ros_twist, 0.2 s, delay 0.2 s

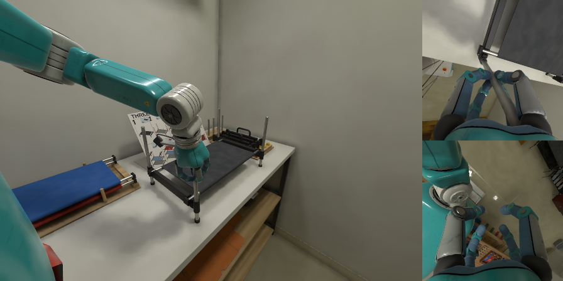R -82 -307 709, -1 -19 -98, -100 0 1, 40, tips 0 -27 123, 27 0 123, 0 27 123, -27 0 123. L 380 340 176, 26 14 -96, 36 91 23, 7, tips 0 13 123, 12 0 122, 0 -8 121, -8 0 122. Base. Head 43 23. Camera 142 63 437, 67 63 -39, 68 -73 0

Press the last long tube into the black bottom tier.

right_twist: {linear: {x: 0.000, y: 0.000, z: 0.000}, angular: {x: 0.00, y: 0.00, z: 0.00}}
right_gripper: {position: 0.040}
right_thumb: {thumb_x: 0.000, thumb_y: 0.000, thumb_z: 0.000}
right_index: {index_x: 0.000, index_y: 0.000, index_z: 0.000}
right_middle: {middle_x: 0.000, middle_y: 0.000, middle_z: 0.000}
right_ring: {ring_x: 0.000, ring_y: 0.000, ring_z: 0.000}
left_twist: {linear: {x: 0.000, y: 0.000, z: 0.007}, angular: {x: 0.00, y: 0.00, z: 0.00}}
left_gripper: {position: 0.023}
left_thumb: {thumb_x: 0.000, thumb_y: 0.024, thumb_z: 0.003}
left_index: {index_x: 0.024, index_y: 0.000, index_z: 0.001}
left_middle: {middle_x: 0.000, middle_y: -0.035, middle_z: 0.006}
left_ring: {ring_x: -0.042, ring_y: 0.000, ring_z: 0.003}
cmd_vel: {linear: {x: 0.000, y: 0.000}, angular: {z: 0.00}}
head: {pan: 0.00, tilt: 0.00}
